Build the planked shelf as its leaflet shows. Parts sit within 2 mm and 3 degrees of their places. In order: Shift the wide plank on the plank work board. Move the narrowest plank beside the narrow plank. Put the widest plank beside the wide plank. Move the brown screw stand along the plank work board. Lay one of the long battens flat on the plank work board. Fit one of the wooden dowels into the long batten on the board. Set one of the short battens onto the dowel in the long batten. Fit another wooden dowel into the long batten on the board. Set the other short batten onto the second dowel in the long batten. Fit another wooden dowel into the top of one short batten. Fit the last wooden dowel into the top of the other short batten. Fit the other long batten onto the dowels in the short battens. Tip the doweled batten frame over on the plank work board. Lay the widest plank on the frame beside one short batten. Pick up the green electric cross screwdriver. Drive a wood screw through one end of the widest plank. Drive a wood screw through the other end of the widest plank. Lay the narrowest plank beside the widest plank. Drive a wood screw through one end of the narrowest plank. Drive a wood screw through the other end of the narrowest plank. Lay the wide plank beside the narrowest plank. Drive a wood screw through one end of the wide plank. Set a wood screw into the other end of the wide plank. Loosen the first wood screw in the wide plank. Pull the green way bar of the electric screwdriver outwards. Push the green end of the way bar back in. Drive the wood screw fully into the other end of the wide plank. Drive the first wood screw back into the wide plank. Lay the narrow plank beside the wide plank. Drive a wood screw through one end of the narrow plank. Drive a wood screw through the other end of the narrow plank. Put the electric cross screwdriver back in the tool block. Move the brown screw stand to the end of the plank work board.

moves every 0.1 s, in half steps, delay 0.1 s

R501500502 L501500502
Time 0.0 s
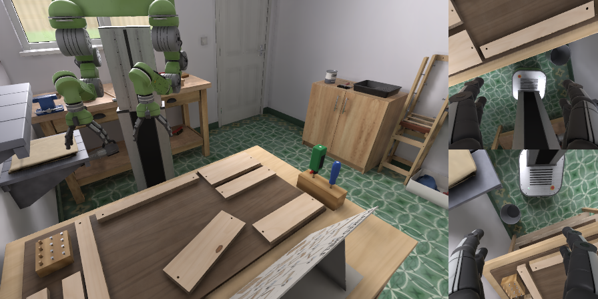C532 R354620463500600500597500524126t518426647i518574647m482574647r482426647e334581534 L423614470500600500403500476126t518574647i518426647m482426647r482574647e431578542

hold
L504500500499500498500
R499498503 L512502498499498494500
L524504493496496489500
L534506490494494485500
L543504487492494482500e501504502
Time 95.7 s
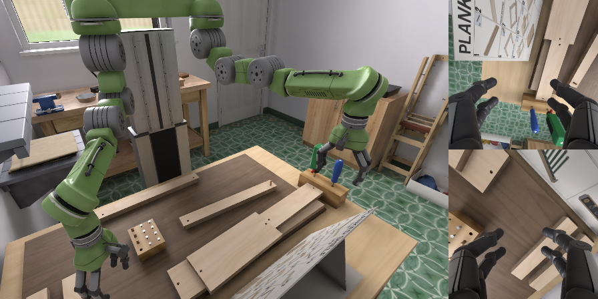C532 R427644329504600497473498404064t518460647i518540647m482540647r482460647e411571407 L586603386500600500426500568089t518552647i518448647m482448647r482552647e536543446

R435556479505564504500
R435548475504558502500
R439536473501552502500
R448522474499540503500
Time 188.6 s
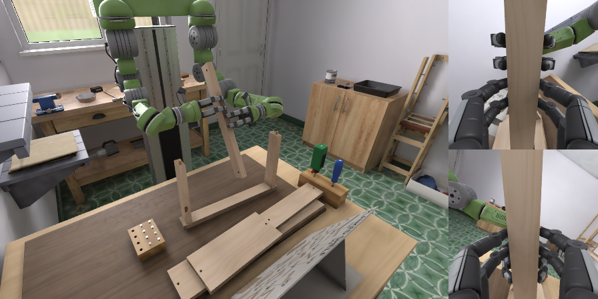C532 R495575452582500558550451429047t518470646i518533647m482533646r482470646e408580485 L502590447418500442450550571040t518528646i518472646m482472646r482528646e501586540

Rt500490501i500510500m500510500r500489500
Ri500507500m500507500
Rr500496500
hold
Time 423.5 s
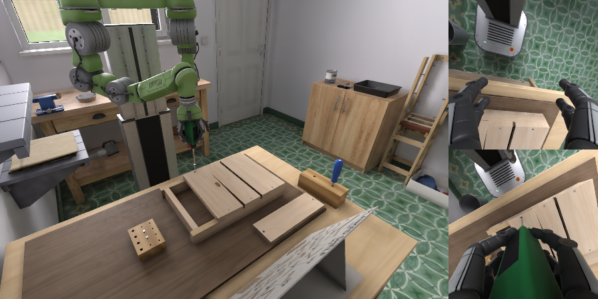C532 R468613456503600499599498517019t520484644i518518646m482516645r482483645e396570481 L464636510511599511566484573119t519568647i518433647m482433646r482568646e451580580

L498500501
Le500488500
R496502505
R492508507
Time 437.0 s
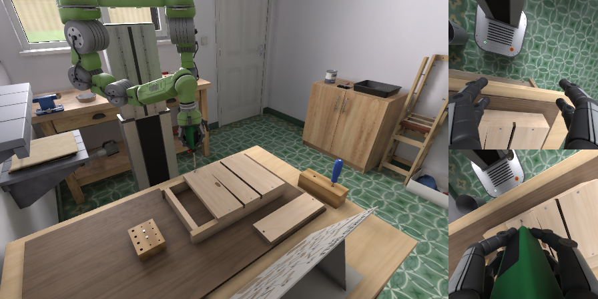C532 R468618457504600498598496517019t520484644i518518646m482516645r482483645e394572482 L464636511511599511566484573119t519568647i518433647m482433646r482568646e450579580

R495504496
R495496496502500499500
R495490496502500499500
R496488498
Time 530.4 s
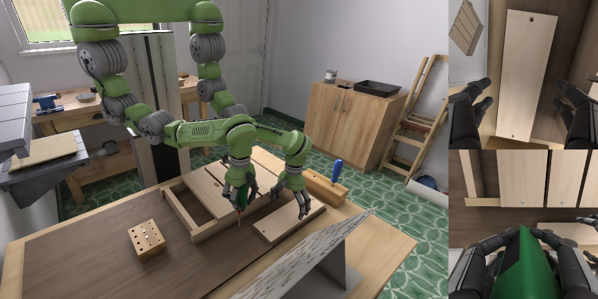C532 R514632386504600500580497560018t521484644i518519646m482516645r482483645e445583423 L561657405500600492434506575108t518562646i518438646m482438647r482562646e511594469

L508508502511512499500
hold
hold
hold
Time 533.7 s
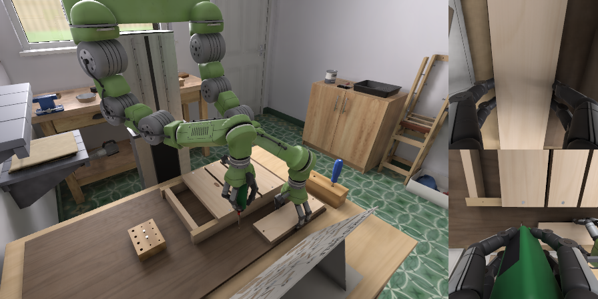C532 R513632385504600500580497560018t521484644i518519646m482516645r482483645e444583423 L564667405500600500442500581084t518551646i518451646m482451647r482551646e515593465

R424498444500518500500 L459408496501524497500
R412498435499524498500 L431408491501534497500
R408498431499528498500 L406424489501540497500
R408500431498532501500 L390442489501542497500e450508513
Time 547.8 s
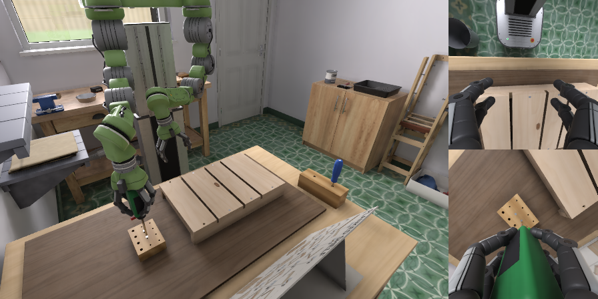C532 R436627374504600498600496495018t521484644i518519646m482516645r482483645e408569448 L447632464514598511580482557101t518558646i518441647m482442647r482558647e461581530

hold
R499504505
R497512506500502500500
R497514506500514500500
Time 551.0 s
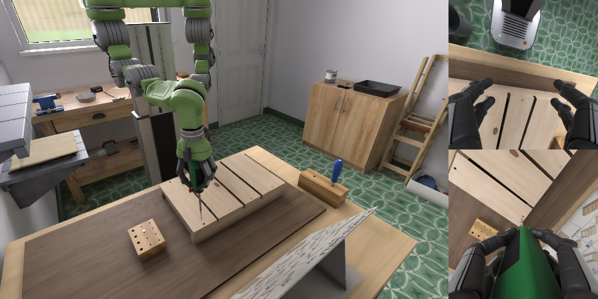C532 R482609382502600498596497471018t521484644i518519646m482516645r482483645e433550445 L469632481512598514566482573101t518558646i518441647m482442647r482558647e469581549

R501514502
hold
hold
hold
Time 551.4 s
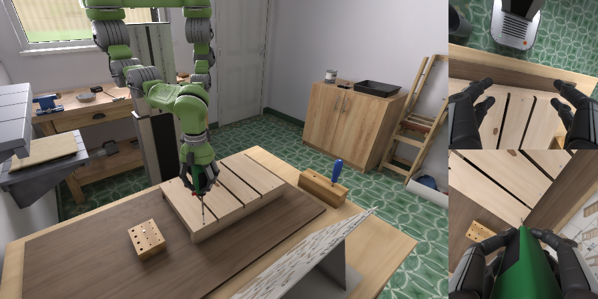C532 R483612383503600498596497471018t521484644i518519646m482516645r482483645e434551445 L469632481512598514566482573101t518558646i518441647m482442647r482558647e469581549

hold
hold
R499496505
hold
hold
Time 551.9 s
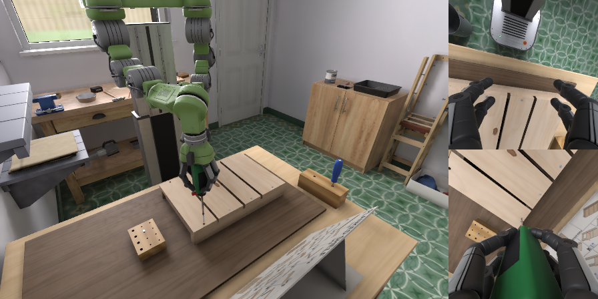C532 R483612383503600498596497471018t521484644i518519646m482516645r482483645e433551445 L469632481512598514566482573101t518558646i518441647m482442647r482558647e469581549

hold
R498502501
R499510498
R499516498
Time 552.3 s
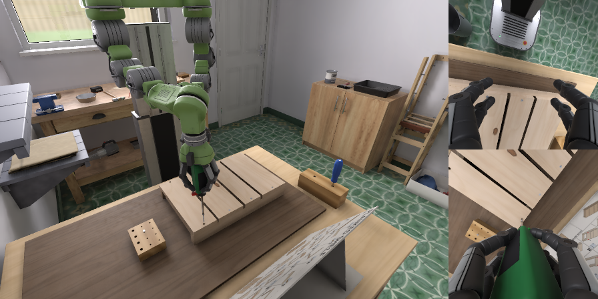C532 R483613383503600498596497471018t521484644i518519646m482516645r482483645e433551445 L469632481512598514566482573101t518558646i518441647m482442647r482558647e469581549

R498518501
R498518504
R498514504
R497506502
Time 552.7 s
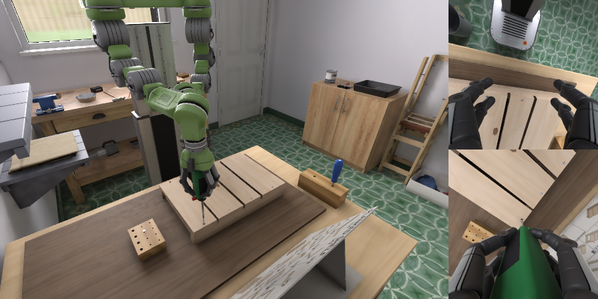C532 R483617382503600498596497471018t521484644i518519646m482516645r482483645e434552445 L469632481512598514566482573101t518558646i518441647m482442647r482558647e469581549

R495498503
R494496501
R494496501
R494496501
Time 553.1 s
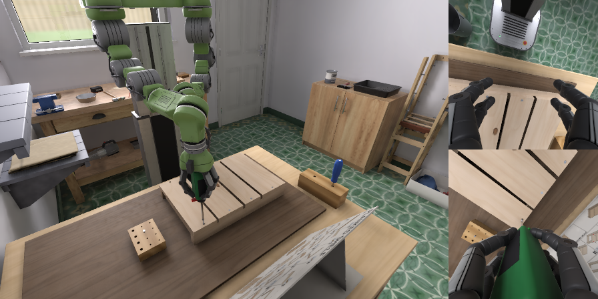C532 R482618382503600498596497471018t521484644i518519646m482516645r482483645e433553445 L469632481512598514566482573101t518558646i518441647m482442647r482558647e469581549

hold
hold
hold
hold
hold
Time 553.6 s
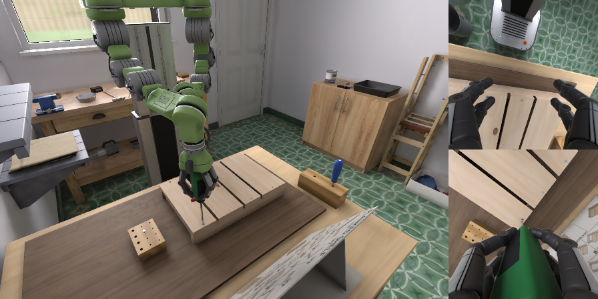C532 R482618382503600498596497471018t521484644i518519646m482516645r482483645e433553445 L469632481512598514566482573101t518558646i518441647m482442647r482558647e469581549

R497498506
hold
R497498506
R499498505
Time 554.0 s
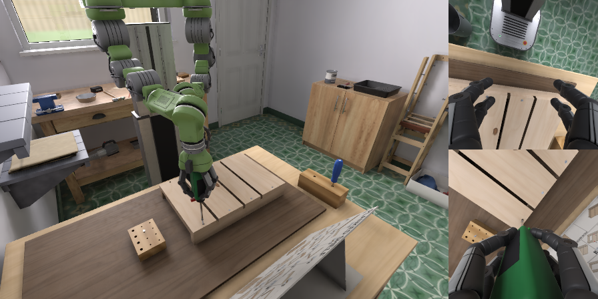C532 R482618382503600498596497471018t521484644i518519646m482516645r482483645e433554445 L469632481512598514566482573101t518558646i518441647m482442647r482558647e469581549

hold
R501500502
hold
R501502502
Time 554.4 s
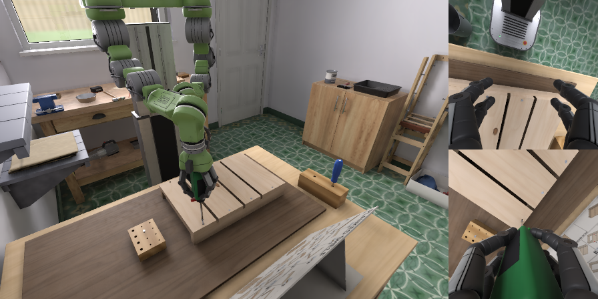C532 R482618382503600498596497471018t521484644i518519646m482516645r482483645e433554445 L469632481512598514566482573101t518558646i518441647m482442647r482558647e469581549

hold
hold
hold
hold
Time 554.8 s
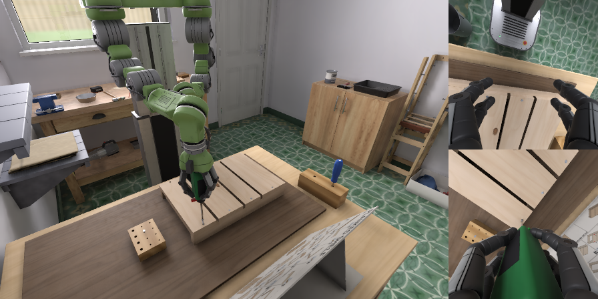C532 R482618382503600498596497471018t521484644i518519646m482516645r482483645e433553445 L469632481512598514566482573101t518558646i518441647m482442647r482558647e469581549

hold
R499504503
R498510504
R498516504
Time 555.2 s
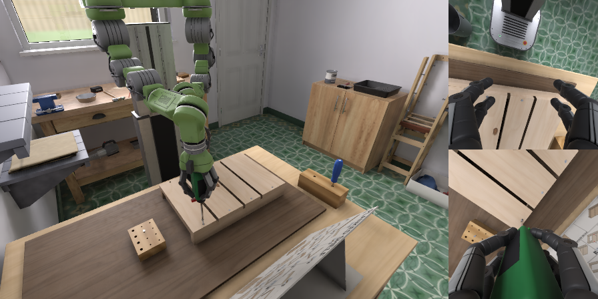C532 R482618382503600498596497471018t521484644i518519646m482516645r482483645e433553444 L469632481512598514566482573101t518558646i518441647m482442647r482558647e469581549

R498522504501500502500
R498528504
R496532505
R496536505t497535477r500551458
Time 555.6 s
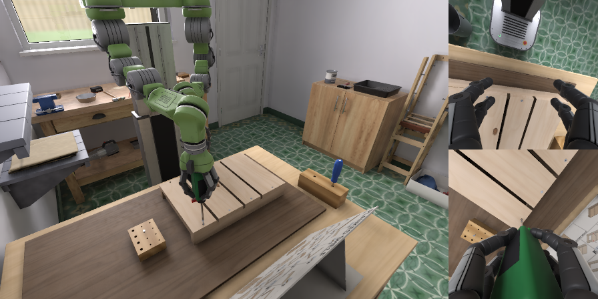C532 R483618382503600497596496471018t521484644i518519646m482516645r482483645e434553444 L469632482512598513566482573101t518558646i518441647m482442647r482558647e469581549

R495538507
R493540508
R493542508
hold
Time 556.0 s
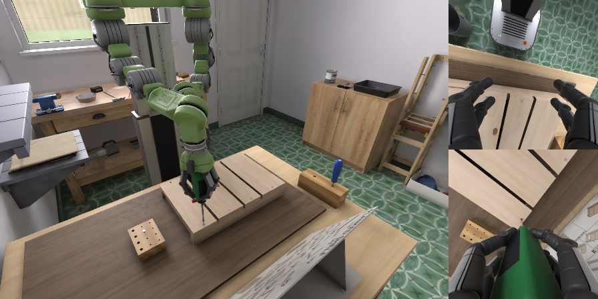C532 R483618381503600496596496471018t521484644i518519646m482516645r482483645e434553444 L469632482512598513566482573101t518558646i518441647m482442647r482558647e469581549

hold
hold
R492544507
hold
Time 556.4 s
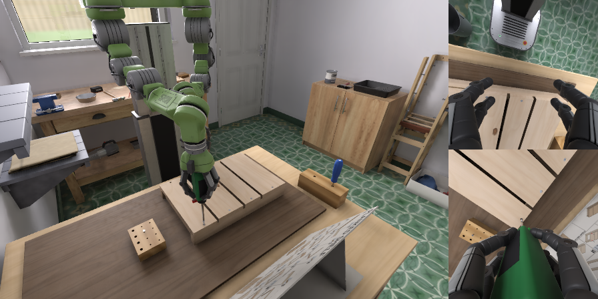C532 R483618381503600496596496471018t521484644i518519646m482516645r482483645e434553444 L469632482512598513566482573101t518558646i518441647m482442647r482558647e469581549

hold
hold
hold
hold
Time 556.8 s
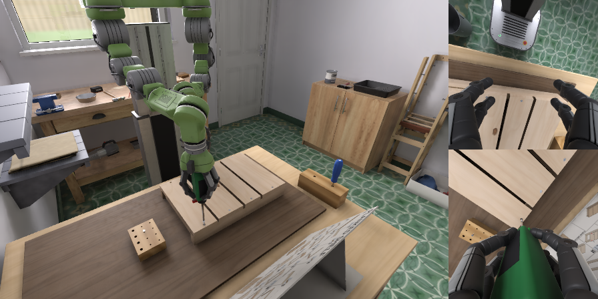C532 R483618381504600496596495471018t521484644i518519646m482516645r482483645e434553444 L469632482512598513566482573101t518558646i518441647m482442647r482558647e469581549

hold
hold
hold
hold
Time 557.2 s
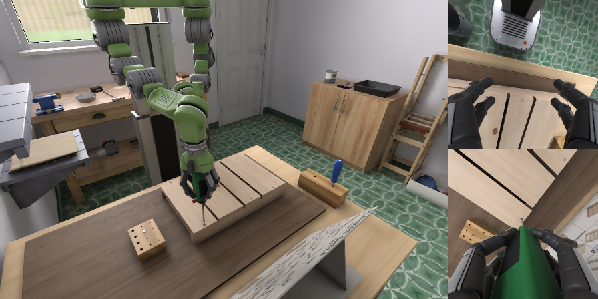C532 R483618381504600496596495471018t521484644i518519646m482516645r482483645e434553444 L469632482512598513566482573101t518558646i518441647m482442647r482558647e469581549

hold
hold
R492540509
R492518507
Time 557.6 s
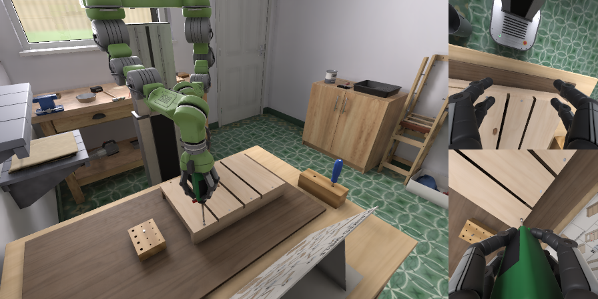C532 R483618381504600496596495471018t521484644i518519646m482516645r482483645e434553444 L469632482512598513566482573101t518558646i518441647m482442647r482558647e469581549

R494498506
R497494502
hold
hold
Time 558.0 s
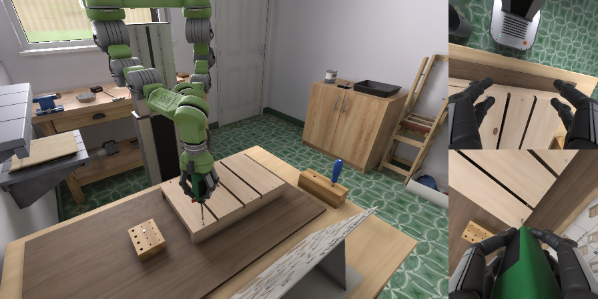C532 R483618381502600498596498471018t521484644i518519646m482516645r482483645e434552444 L469632481512598514566482573101t518558646i518441647m482442647r482558647e469581549

R495494507
hold
hold
hold
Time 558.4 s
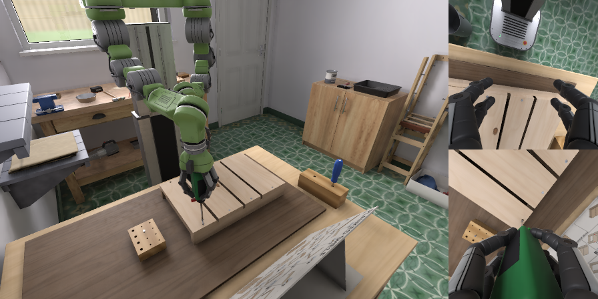C532 R482618382502600498596497471018t521484644i518519646m482516645r482483645e433552444 L469632481512598513566482573101t518558646i518441647m482442647r482558647e469581549

hold
R501496502
hold
R499496503
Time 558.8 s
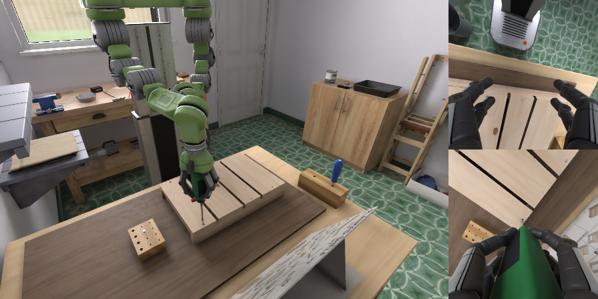C532 R482618382502600498596498471018t521484644i518519646m482516645r482483645e434552444 L469632481512598514566482573101t518558646i518441647m482442647r482558647e469581549

hold
hold
R499498505
R497498506
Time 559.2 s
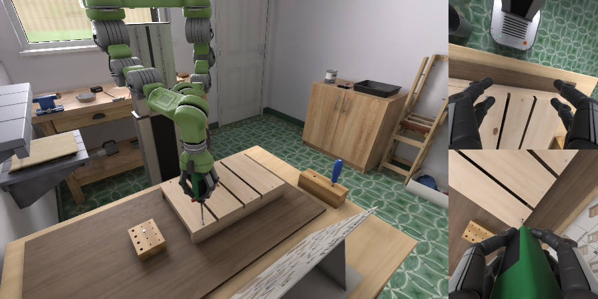C532 R482618382502600498596498471018t521484644i518519646m482516645r482483645e434552444 L469632481512598514566482573101t518558646i518441647m482442647r482558647e469581549

R498498508 L499500503
R497496506
R497496506
R497496506
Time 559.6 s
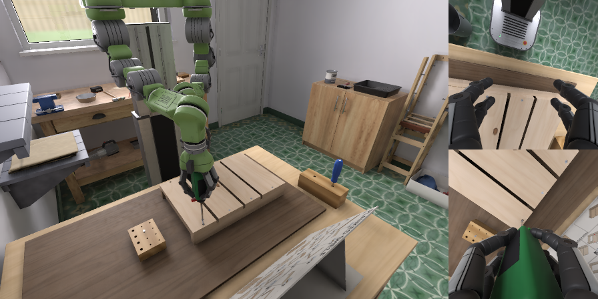C532 R482618382502600498596497471018t521484644i518519646m482516645r482483645e433553445 L469632481512598514566482573101t518558646i518441647m482442647r482558647e469581549

hold
hold
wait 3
R497496506
hold
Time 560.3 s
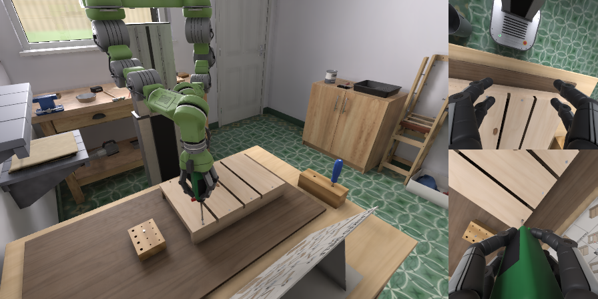C532 R482618382502600498596497471018t521484644i518519646m482516645r482483645e433553445 L469632481512598514566482573101t518558646i518441647m482442647r482558647e469581549

hold
hold
R498500504
R499502503
hold
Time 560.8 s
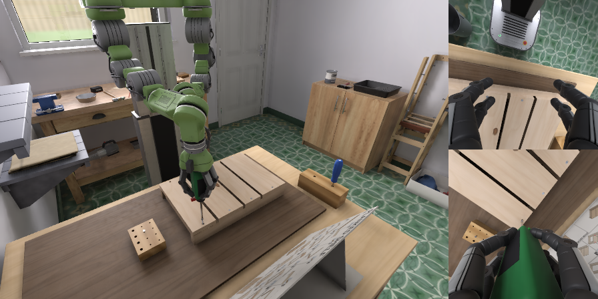C532 R482618383502600498596497471018t521484644i518519646m482516645r482483645e433553445 L469632481512598514566482573101t518558646i518441647m482442647r482558647e469581549

R499500503
R501498502
hold
R501498502
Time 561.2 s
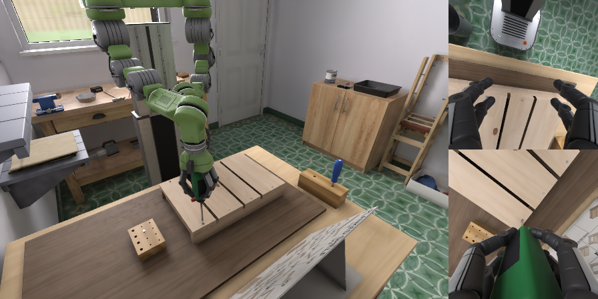C532 R482619383502600498596498471018t521484644i518519646m482516645r482483645e433553445 L469632481512598514566482573101t518558646i518441647m482442647r482558647e469581549

hold
hold
hold
R498500504
R499506503
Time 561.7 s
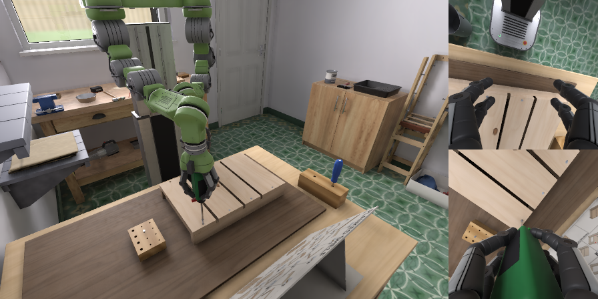C532 R482619382502600498596498471018t521484644i518519646m482516645r482483645e433553445 L469632481512598514566482573101t518558646i518441647m482442647r482558647e469581549

R499512503
R498516504
R498522504
R497528502
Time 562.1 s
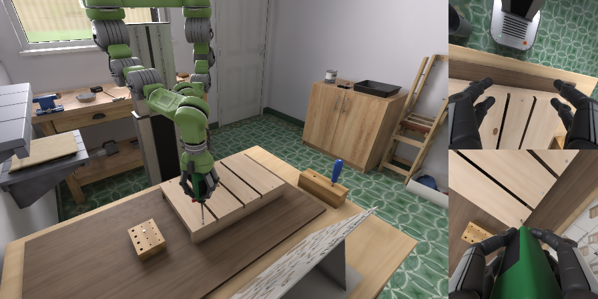C532 R483619382502600498596497471018t521484644i518519646m482516645r482483645e434553444 L469632482512598513566482573101t518558646i518441647m482442647r482558647e469581549

R496532505
R496536505503500501500
R496538505
hold
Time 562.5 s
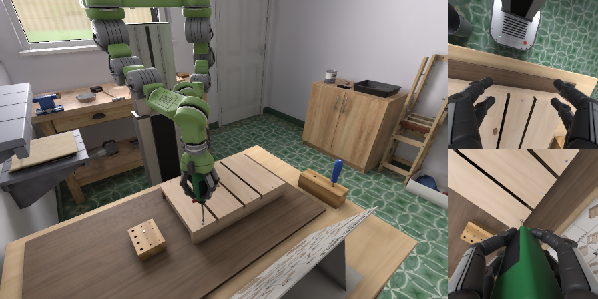C532 R483619382503600497596497471018t521484644i518518646m482516645r482483645e434552444 L469632482512598513566482573101t518558646i518441647m482442647r482558647e469581549

R496540505
hold
R496540505
R496540505
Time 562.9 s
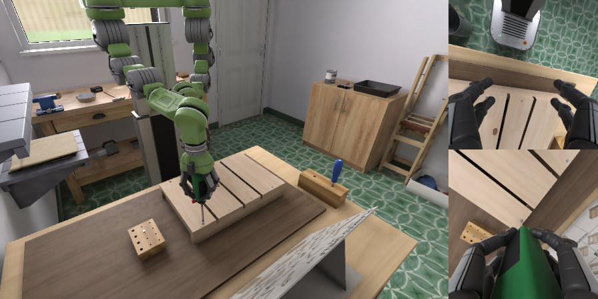C532 R483620382503600498596497471018t521484644i518518646m482516645r482483645e434552443 L469632482512598513566482573101t518558646i518441647m482442647r482558647e469581549

R496540505
R496540505
hold
R496540505
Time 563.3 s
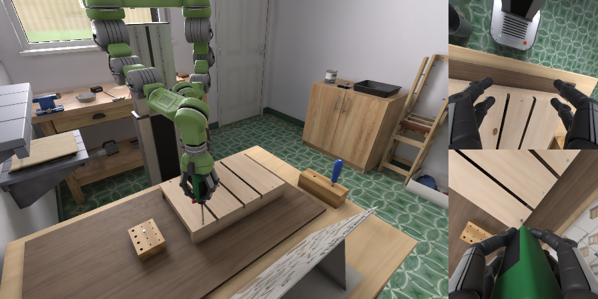C532 R483620382502600498596497472018t521484644i518518646m482516645r482483645e434552443 L469632482512598513566482573101t518558646i518441647m482442647r482558647e469581549

hold
R496540505
hold
hold
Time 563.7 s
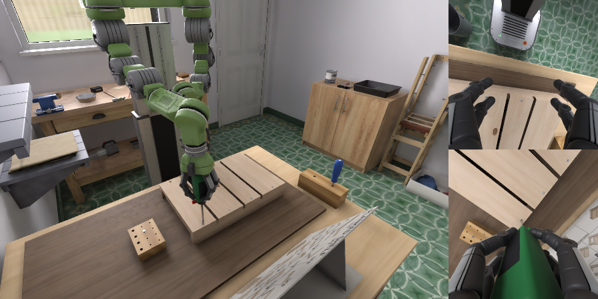C532 R483620382502600498596497472018t521484644i518518646m482516645r482483645e434552443 L469632482512598513566482573101t518558646i518441647m482442647r482558647e469581549

R496540505
hold
hold
hold
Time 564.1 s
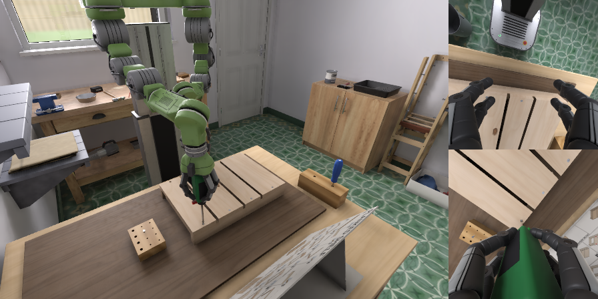C532 R483621382502600498596497472018t521484644i518518646m482516645r482483645e434552443 L469632482512598513566482573101t518558646i518441647m482442647r482558647e469581549

R496538505
hold
hold
hold
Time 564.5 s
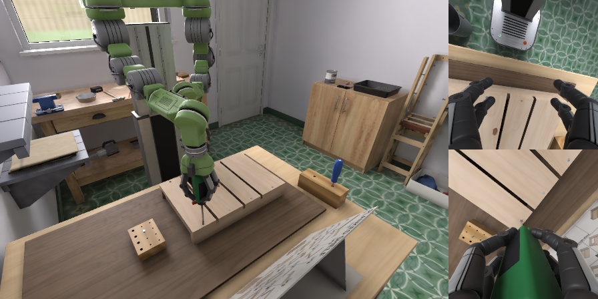C532 R483621382502600498596497472018t521484644i518518646m482516645r482483645e434553443 L469632482512598513566482573101t518558646i518441647m482442647r482558647e469581549

hold
hold
hold
R498516504
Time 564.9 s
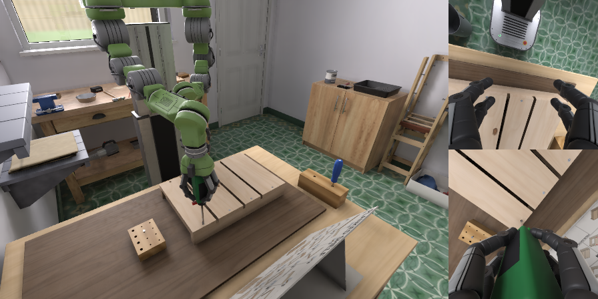C532 R483621382502600498596497472018t521484644i518518646m482516645r482483645e434553443 L469632482512598513566482573101t518558646i518441647m482442647r482558647e469581549

R498500504
R499496503
hold
hold
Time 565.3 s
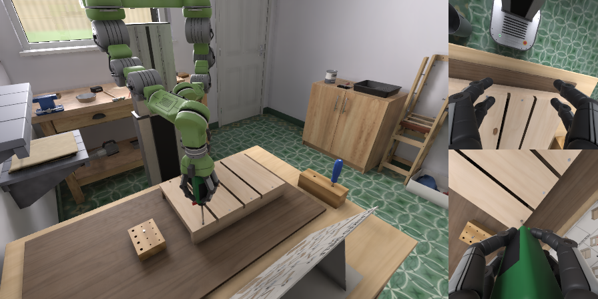C532 R483621382502600499596498472018t521484644i518518646m482516645r482483645e434553444 L469633481512598514566482573101t518558646i518441647m482442647r482558647e469581549

R497496506
hold
R499496503
hold
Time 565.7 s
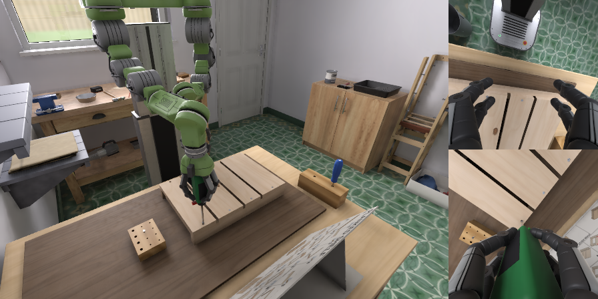C532 R483621382502600498596497471018t521484644i518519646m482516645r482483645e433554444 L469632481512598514566482573101t518558646i518441647m482442647r482558647e469581549

hold
hold
R498502504
R498508504
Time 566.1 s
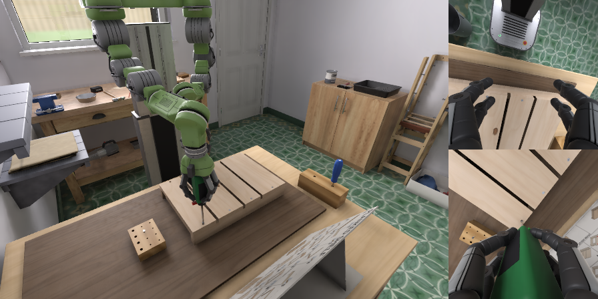C532 R483621382502600498596497471018t521484644i518519646m482516645r482483645e434553444 L469632481512598514566482573101t518558646i518441647m482442647r482558647e469581549

R498514504
R498520504
R498524504
R498530504
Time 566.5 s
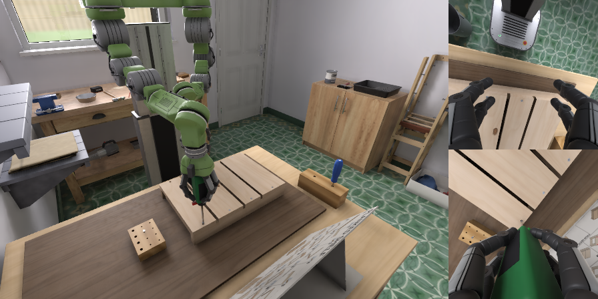C532 R483622382503600498596497472018t521484644i518518646m482516645r482483645e434553444 L469632482512598513566482573101t518558646i518441647m482442647r482558647e469581549

R498536504
R498538504
R498540504
R498542504
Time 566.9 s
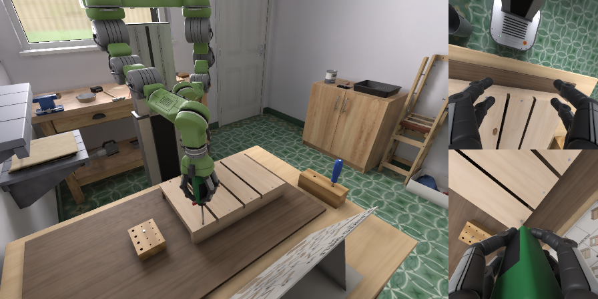C532 R483622382502600498596497472018t521484644i518518646m482516645r482483645e434552443 L469632482512598513566482573101t518558646i518441647m482442647r482558647e469581549

R498544504
hold
R496544505
hold
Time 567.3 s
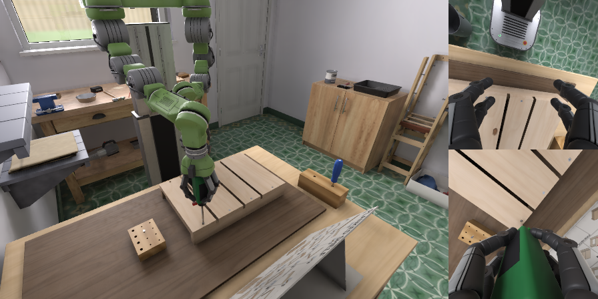C532 R483622382502600498596497472018t521484644i518518646m482516645r482483645e435552443 L469632482512598513566482573101t518558646i518441647m482442647r482558647e469581549

hold
hold
hold
R498542504
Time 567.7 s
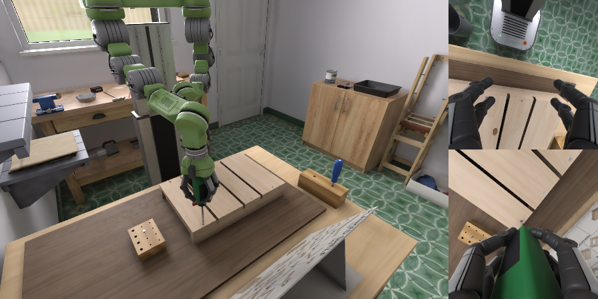C532 R483622382502600498596497472018t521484644i518518646m482516645r482483645e435552443 L469632482512598513566482573101t518558646i518441647m482442647r482558647e469581549

R498544504
hold
hold
hold
